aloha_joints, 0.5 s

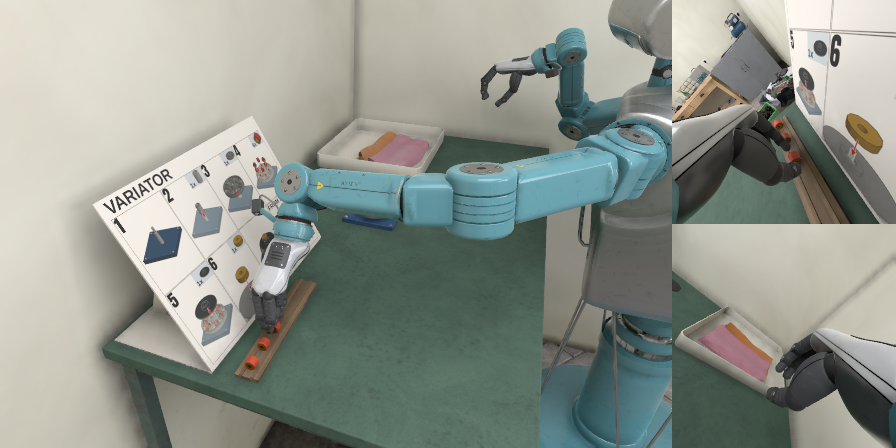R joints 72 30 -26 135 36 -112 41, 533 -170 204, 34 5 -94, 93 15 35, 24, tips 15 27 124, 21 66 125, 4 66 125. L joints 115 75 -110 65 61 -91 105, 457 708 35, 0 0 -100, 41 -91 0, 12, tips 15 -28 124, 16 -66 126, 6 -44 74. Torso joints 162. Base. Camera -22 1084 565, 58 -64 -50, -74 -67 0
[2.016, 1.310, -1.917, 1.129, 1.063, -1.585, 1.836, 0.12, 0.015, -0.028, 0.124, 0.016, -0.066, 0.126, 0.006, -0.044, 0.074, 1.249, 0.525, -0.450, 2.364, 0.620, -1.947, 0.724, 0.25, 0.015, 0.027, 0.124, 0.021, 0.066, 0.125, 0.004, 0.066, 0.125, 0.162, 0.000, 0.000, 0.000]

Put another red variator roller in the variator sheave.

[1.994, 1.309, -1.919, 1.129, 1.067, -1.566, 1.850, 0.09, 0.015, -0.031, 0.124, 0.016, -0.062, 0.126, 0.006, -0.044, 0.074, 1.249, 0.525, -0.451, 2.364, 0.620, -1.947, 0.723, 0.25, 0.015, 0.027, 0.124, 0.021, 0.066, 0.125, 0.004, 0.065, 0.125, 0.162, 0.000, 0.000, 0.000]
